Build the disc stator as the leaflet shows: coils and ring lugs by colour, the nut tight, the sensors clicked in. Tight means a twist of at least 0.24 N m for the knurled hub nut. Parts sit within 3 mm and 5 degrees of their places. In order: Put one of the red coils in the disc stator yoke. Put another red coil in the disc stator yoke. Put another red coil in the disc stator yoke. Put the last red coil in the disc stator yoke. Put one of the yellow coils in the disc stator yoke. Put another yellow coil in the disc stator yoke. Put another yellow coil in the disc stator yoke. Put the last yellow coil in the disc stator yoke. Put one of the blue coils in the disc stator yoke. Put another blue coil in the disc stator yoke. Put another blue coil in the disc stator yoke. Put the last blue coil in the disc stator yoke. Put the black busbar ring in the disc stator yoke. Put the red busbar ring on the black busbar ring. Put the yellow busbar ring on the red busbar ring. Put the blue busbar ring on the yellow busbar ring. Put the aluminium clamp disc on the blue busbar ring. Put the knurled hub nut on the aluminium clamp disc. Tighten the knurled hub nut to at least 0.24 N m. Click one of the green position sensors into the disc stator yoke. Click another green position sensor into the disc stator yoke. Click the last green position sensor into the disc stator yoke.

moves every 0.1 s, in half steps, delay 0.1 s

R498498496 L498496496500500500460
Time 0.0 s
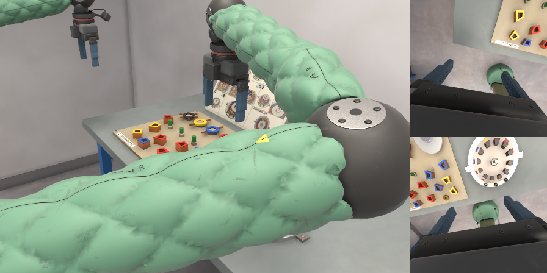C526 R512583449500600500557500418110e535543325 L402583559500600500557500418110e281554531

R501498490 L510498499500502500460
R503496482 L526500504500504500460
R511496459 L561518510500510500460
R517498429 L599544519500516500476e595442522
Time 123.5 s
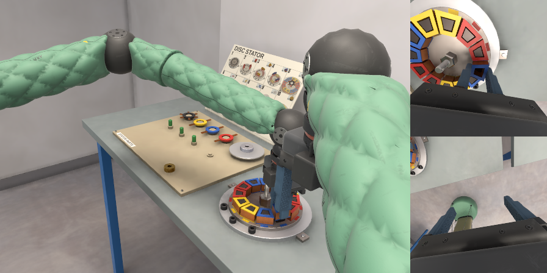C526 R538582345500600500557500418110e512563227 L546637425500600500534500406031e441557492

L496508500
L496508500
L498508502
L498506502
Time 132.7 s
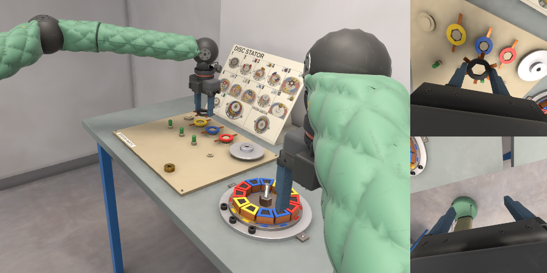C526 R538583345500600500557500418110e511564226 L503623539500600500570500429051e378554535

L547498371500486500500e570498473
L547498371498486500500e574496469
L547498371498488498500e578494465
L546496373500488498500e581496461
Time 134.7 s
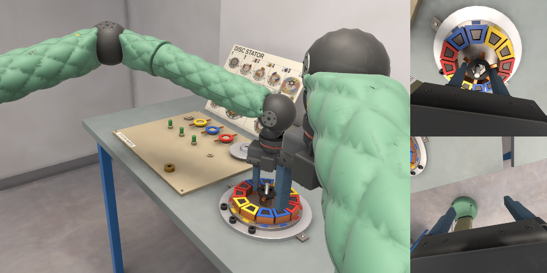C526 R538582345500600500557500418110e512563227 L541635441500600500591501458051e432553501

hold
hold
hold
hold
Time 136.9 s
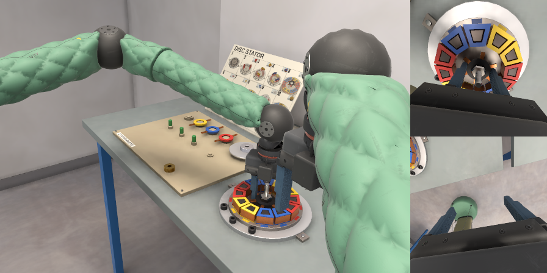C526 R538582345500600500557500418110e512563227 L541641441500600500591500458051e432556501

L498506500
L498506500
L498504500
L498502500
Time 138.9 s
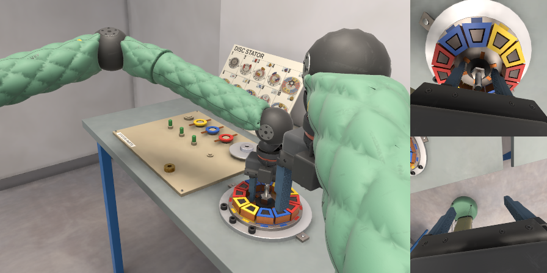C526 R538582345500600500557500418110e512563227 L541642441500600500591500458060e433557501

L498462500
L498428500
L496402506500502500506e496464494
L490410529500504500500e488466503
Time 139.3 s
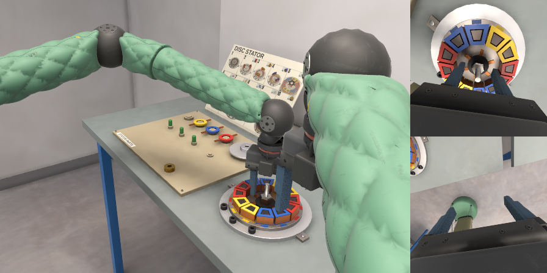C526 R538583345500600500557500418110e512563227 L541632441500600500591500458060e431551502

L484432559500508500500e475480518
L475464599500514500500e464502536
L472486622500520500500e455516545
L469498638500522500500e451522549
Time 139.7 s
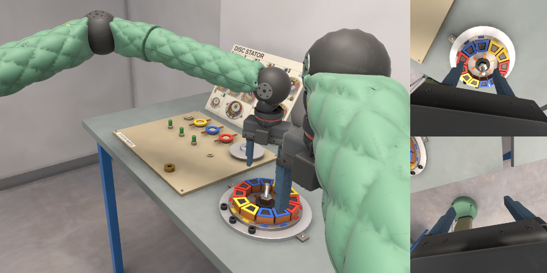C526 R538582345500600500557500418110e512563227 L538620456500600501587500451066e421548510

L469498634500522500500e455524543
L467496634500522500500e455522539
L467496634500522500500e458522535
L467498632500520500500e460522531
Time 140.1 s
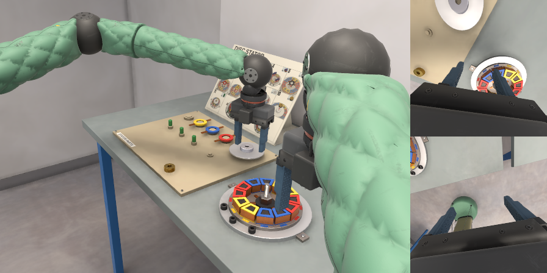C526 R538583345500600500557500418110e511564227 L532620485500600500578500437066e408550520

L469500634500520500500e468522526
L469510634502522500500e472528522
L469524636502522500500e475534520
L467548632500520500500e483546519
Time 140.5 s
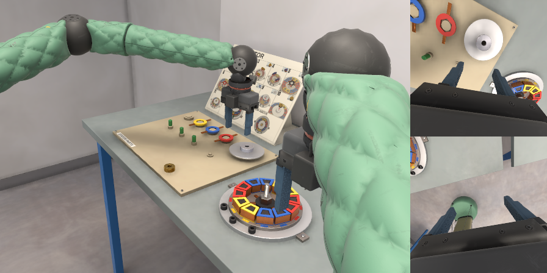C526 R538582345500600500557500418110e511564227 L526622513500600500567500426066e398554527

L472560616500518500500e491552513
L479554583502514500500e502544506
L489530541502508500500e508530499
L495510514e516514493
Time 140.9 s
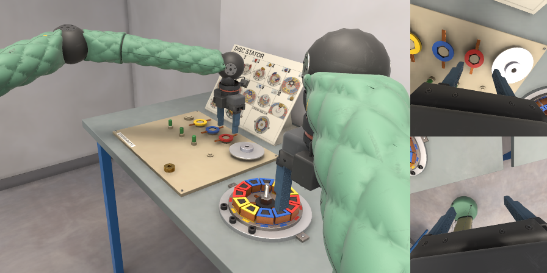C526 R538582345500600500557500418110e511563226 L521633534500600500558500419066e394561530

L496500504
hold
hold
L498512502
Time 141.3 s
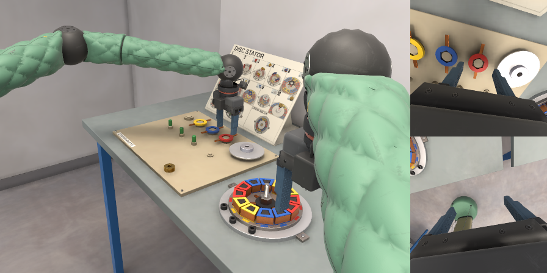C526 R538582345500600500557500418110e511564226 L520634535500600500558500418066e394561530

L500524502
L500532500
L498528500
L496520500
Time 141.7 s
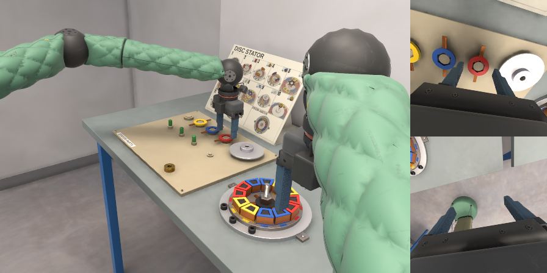C526 R538582345500600500557500418110e511564227 L521640535500600500558500418066e395564530

L496510500500500498460
L496502500500500498460
L496498500500500500460
L498498500500500500490
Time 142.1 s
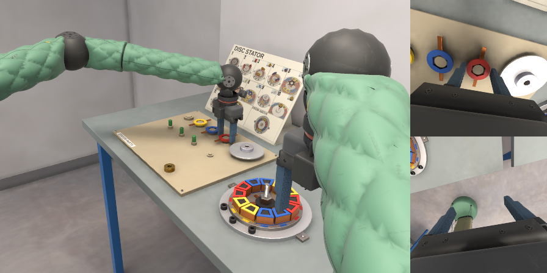C526 R538582345500600500557500418110e511564226 L521642535500600500558500418051e395565530

L498498500500500500490
L498498500500500500490
hold
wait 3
L496482500
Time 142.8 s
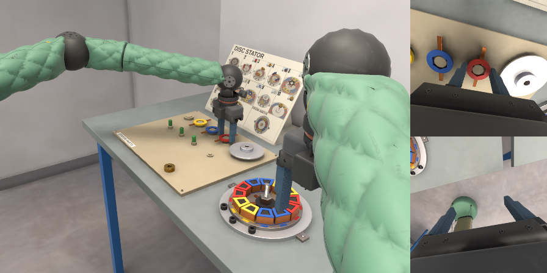C526 R538582345500600500557500418110e511564227 L521642535500600500558500418051e395565530

L498460500
L499424492500504500500e517470489
L502402474500508500500e517462487
L510404437500520500500e525462482
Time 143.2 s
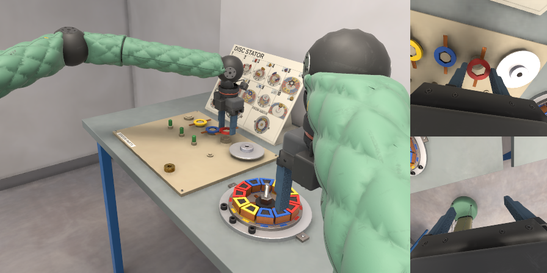C526 R538582345500600500557500418110e511564226 L521629533500600500555500417051e394559530

L519432397498532500500e538476476
L526466375500540500500e550490471
L529488368500542500500e558498468
L527498365500542500500e560504466
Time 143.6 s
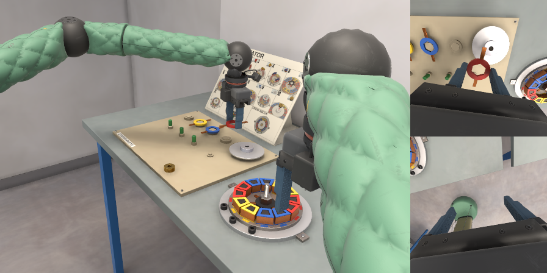C526 R538583345500600500557500418110e511564226 L527620509500600501532501405051e401554525

L525496367498542500500e563506464
L525496365498544500500e569508458
L525496367498542500500e569506454
L525498367500542500500e571510451
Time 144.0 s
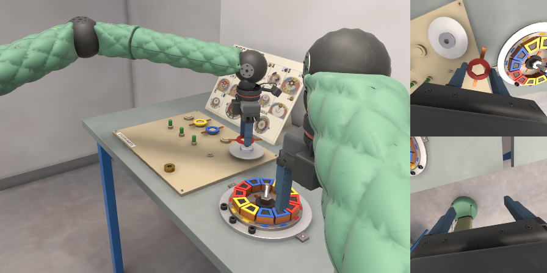C526 R538582345500600500557500418110e511564227 L533620481500600500501500400051e411553519

L527496363500544500500e576510445
L525496367500542500500e574512443
L525500367498542500500e576512437
L521510395498534500500e562516446
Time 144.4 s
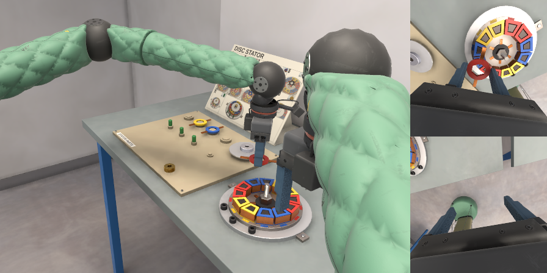C526 R538583345500600500557500418110e512563227 L539620452500600500470500405051e425553508

L515524421500526498500
L505550456500514498500
L499566482
L498556500
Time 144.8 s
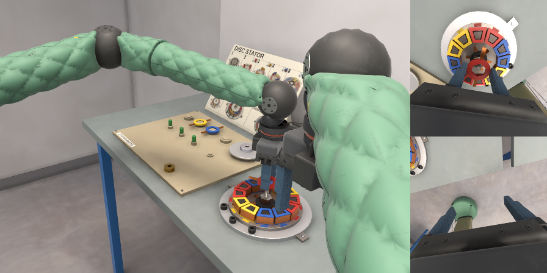C526 R538582345500600500557500418110e512563227 L541630441500600500458500409051e431558503

L498534502e515524489
L498510502500500500500
L496500500
hold
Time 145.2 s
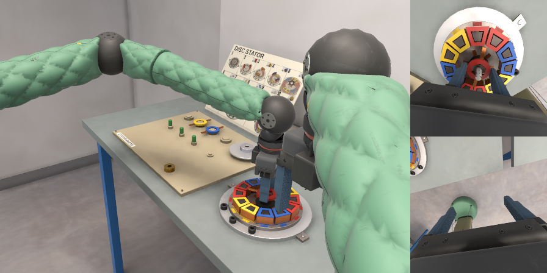C526 R538582345500600500557500418110e512564227 L541635441500600500458500409051e432560503

hold
hold
L498500502
L496504502500502500500
L496506500
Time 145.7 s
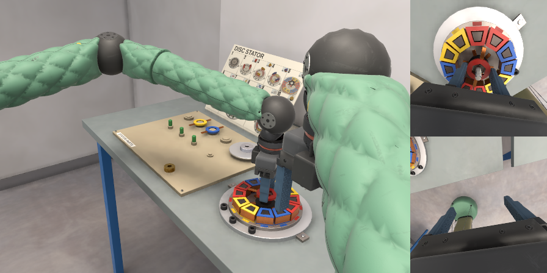C526 R538582345500600500557500418110e512564227 L541636441500600500458500409051e432561503

L496506500
L496506500
L496508500
L498510500
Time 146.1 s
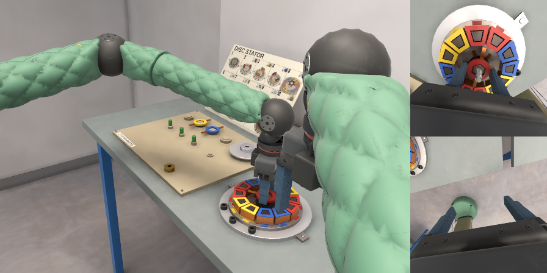C526 R538582345500600500557500418110e512564227 L541637441500600500458500409051e432561503

L498508500
L498506500
L498506500
L498506500
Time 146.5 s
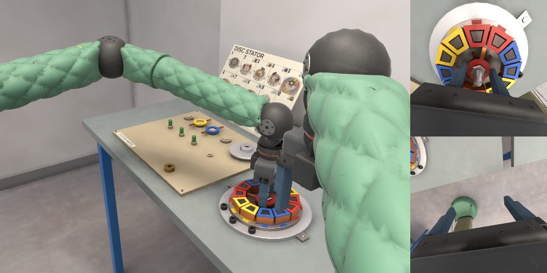C526 R538582345500600500557500418110e512564227 L541640441500600500458500409051e432563503

L498506500
L498502500
hold
hold
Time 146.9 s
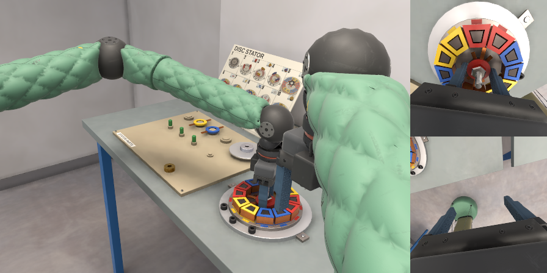C526 R538582345500600500557500418110e512564227 L541641441500600500458500409051e432564503

L498498500500500500500
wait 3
L498498500500500500510
hold
hold
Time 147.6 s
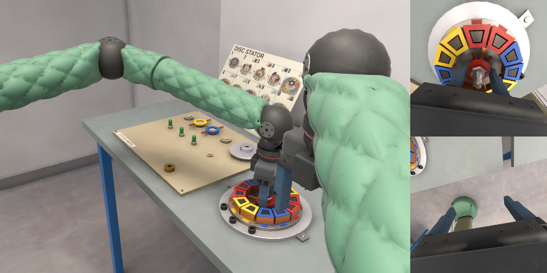C526 R538582345500600500557500418110e512564227 L541641441500600501458501409060e432564503

hold
L496490502498500498500
L496478502
L496456500
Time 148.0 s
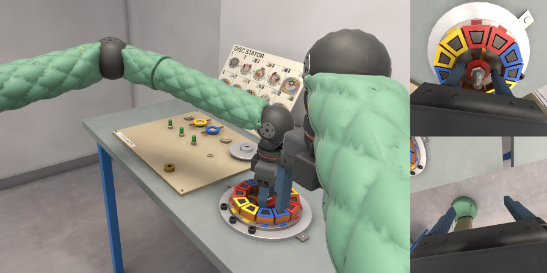C526 R538582345500600500557500418110e512564227 L541640441500600500458500409061e432563503

L498424500e507472488
L496410504e503462490
L493432512500498500500
L486464533500492500505
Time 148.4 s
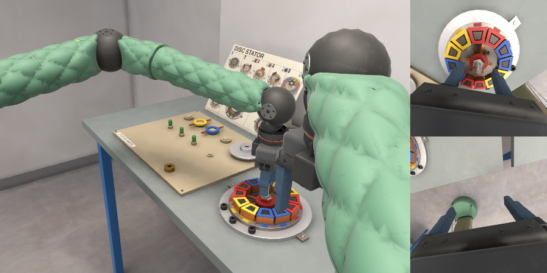C526 R538582345500600500557500418110e512564227 L541626442500600500458500409061e430555504

L473486574500482500500
L461494608500474500500e451508547
L454498627500470500500e440504552
L454496627500470500500e441506548
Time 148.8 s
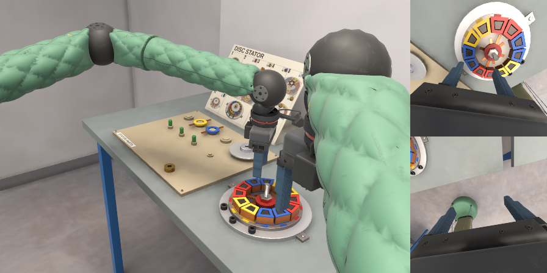C526 R538582345500600500557500418110e512563227 L535623459500600500471500404066e418555514

L453496631500470500500e439508546
L454498627500470500500e445514540
L454498627500468500500e447512537
L453498629500468500500e446512534
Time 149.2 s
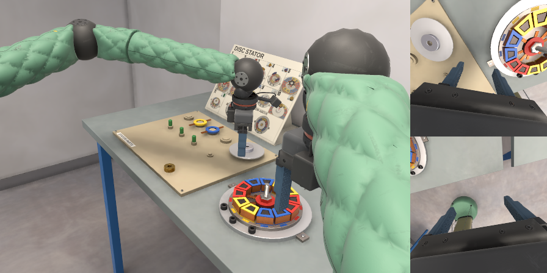C526 R538582345500600500557500418110e511564227 L526623486500600500493500400066e403555524

L453498633500468500500e448510531
L453498631500470500500e454510525
L453498629500470500500e454512523
L454496627500470500500e461514519
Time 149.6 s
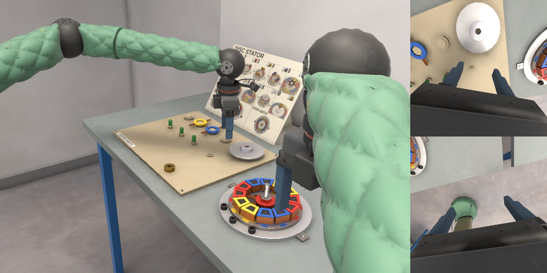C526 R538582345500600500557500418110e511564227 L516623514500600500516500401066e389556532

L453496629502470500500e467512516
L453498629502468500500e471516514
L453502629500468500500e475520512
L454516627500470500500e483520509
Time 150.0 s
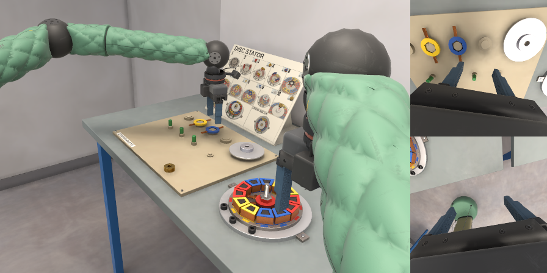C526 R538582345500600500557500418110e511564226 L507623541500600500538500408066e379558536

L454540625500470500500e491532507
L459552610502474500500e500540506
L473544572502484500500e508532501
L486524535502492500500
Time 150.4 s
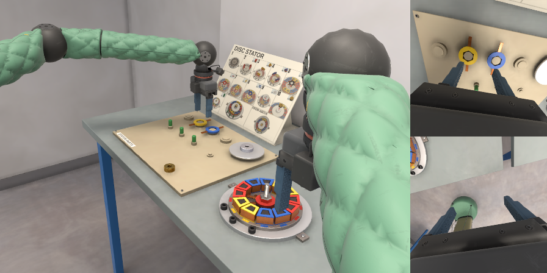C526 R538582345500600500557500418110e511564226 L498632565500600500556500417066e375563538

L493510512
hold
L498496500
hold
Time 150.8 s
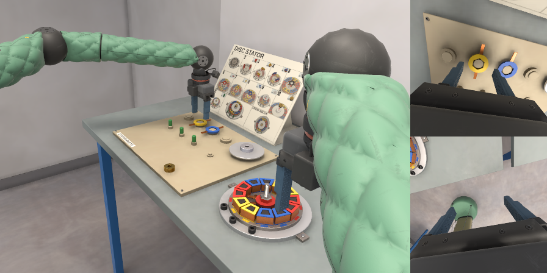C526 R538582345500600500557500418110e511564226 L497634568500600500558500418066e374564538

L498502500
L498514500
L498526500
L498532500
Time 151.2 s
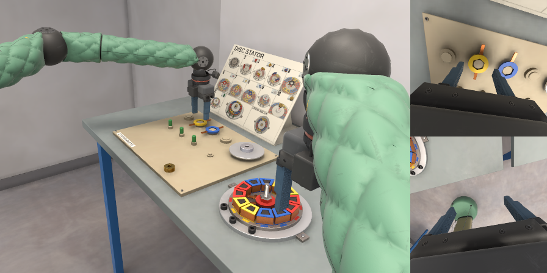C526 R538582345500600500557500418110e511564226 L498637568500600500558500418066e375565538

L498526500
L496518500
L498508500500500498460
L498500500500500498460
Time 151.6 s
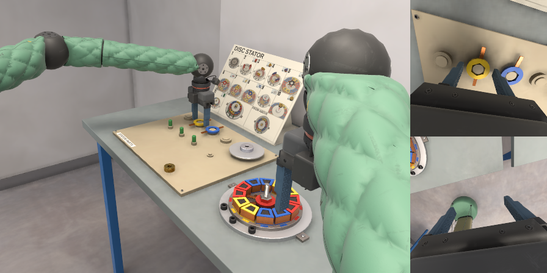C526 R538582345500600500557500418110e511564226 L498642568500600500558500418066e375567538

L498498500500500500460
L496496500500500500460
L496498500500500500490
L498498500500500500490
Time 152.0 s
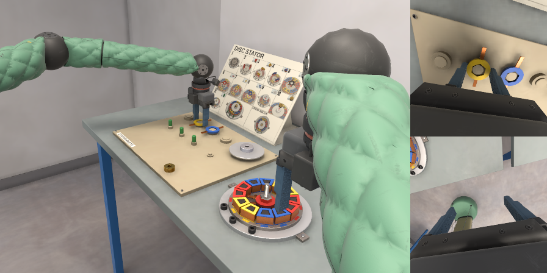C526 R538582345500600500557500418110e511564226 L498642568500600500558500418051e375568538

L498498500500500500490
hold
hold
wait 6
L496482500
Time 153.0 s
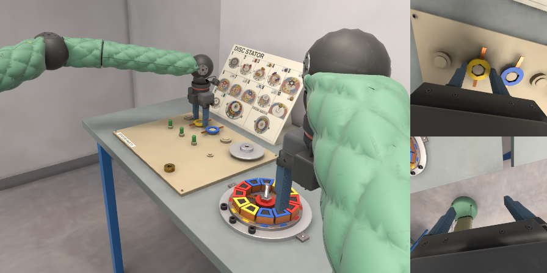C526 R538582345500600500557500418110e511564226 L498642568500600500558500418051e375568538

L496462496e516488495
L503428482e517468491
L510404463
L523420425
